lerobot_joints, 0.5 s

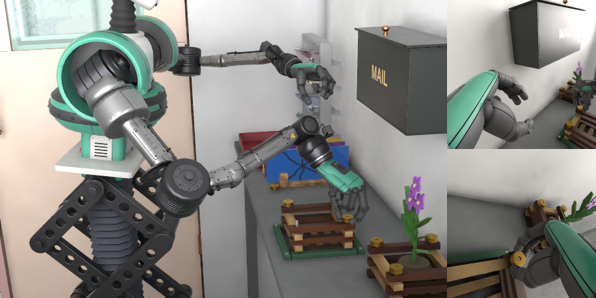R joints 44 29 -46 97 11 -90 69, 566 -167 86, 0 0 -100, 88 -48 0, 20, tips 15 28 124, 24 64 125, 6 63 126, -9 41 57, -21 41 52. L joints 40 72 -34 112 115 -31 -5, 520 170 291, 11 -70 -71, -85 30 -43, 32, tips 15 -23 124, 24 -71 125, 6 -70 125, -10 -40 66, -21 -39 59. Torso joints 248. Base. Camera 402 -1432 641, -8 95 -29, 100 8 -4
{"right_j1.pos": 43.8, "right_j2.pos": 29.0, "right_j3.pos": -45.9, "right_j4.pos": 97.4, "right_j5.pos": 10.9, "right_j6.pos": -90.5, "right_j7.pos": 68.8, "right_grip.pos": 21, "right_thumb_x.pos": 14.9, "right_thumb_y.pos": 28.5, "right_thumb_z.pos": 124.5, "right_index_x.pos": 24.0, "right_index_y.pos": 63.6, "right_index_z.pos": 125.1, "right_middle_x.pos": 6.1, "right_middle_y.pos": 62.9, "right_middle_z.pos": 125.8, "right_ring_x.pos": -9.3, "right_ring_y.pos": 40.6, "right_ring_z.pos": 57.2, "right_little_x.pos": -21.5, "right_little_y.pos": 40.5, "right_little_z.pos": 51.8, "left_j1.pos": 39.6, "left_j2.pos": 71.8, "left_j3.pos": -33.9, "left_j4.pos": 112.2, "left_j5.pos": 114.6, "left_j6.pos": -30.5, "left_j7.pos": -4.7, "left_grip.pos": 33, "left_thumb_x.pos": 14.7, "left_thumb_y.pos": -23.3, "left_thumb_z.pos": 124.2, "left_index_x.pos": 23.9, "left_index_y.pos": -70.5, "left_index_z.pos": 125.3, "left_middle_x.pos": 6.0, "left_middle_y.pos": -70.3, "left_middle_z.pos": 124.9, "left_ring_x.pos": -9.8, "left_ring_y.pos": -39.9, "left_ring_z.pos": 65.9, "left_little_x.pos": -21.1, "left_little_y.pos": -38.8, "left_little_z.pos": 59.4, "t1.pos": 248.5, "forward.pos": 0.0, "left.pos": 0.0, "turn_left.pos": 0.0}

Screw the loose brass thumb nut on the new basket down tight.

{"right_j1.pos": 43.9, "right_j2.pos": 41.8, "right_j3.pos": -45.2, "right_j4.pos": 98.5, "right_j5.pos": 40.3, "right_j6.pos": -63.3, "right_j7.pos": 23.0, "right_grip.pos": 29, "right_thumb_x.pos": 15.1, "right_thumb_y.pos": 25.5, "right_thumb_z.pos": 124.5, "right_index_x.pos": 24.1, "right_index_y.pos": 68.4, "right_index_z.pos": 125.2, "right_middle_x.pos": 6.0, "right_middle_y.pos": 67.1, "right_middle_z.pos": 125.7, "right_ring_x.pos": -9.4, "right_ring_y.pos": 40.7, "right_ring_z.pos": 57.8, "right_little_x.pos": -21.4, "right_little_y.pos": 40.0, "right_little_z.pos": 52.5, "left_j1.pos": 39.5, "left_j2.pos": 71.7, "left_j3.pos": -33.9, "left_j4.pos": 112.0, "left_j5.pos": 114.8, "left_j6.pos": -30.5, "left_j7.pos": -4.8, "left_grip.pos": 33, "left_thumb_x.pos": 14.5, "left_thumb_y.pos": -23.1, "left_thumb_z.pos": 124.3, "left_index_x.pos": 23.8, "left_index_y.pos": -70.1, "left_index_z.pos": 124.9, "left_middle_x.pos": 6.0, "left_middle_y.pos": -69.9, "left_middle_z.pos": 124.9, "left_ring_x.pos": -9.8, "left_ring_y.pos": -39.8, "left_ring_z.pos": 65.9, "left_little_x.pos": -20.5, "left_little_y.pos": -38.9, "left_little_z.pos": 58.7, "t1.pos": 248.5, "forward.pos": -0.1, "left.pos": -0.1, "turn_left.pos": 0.0}
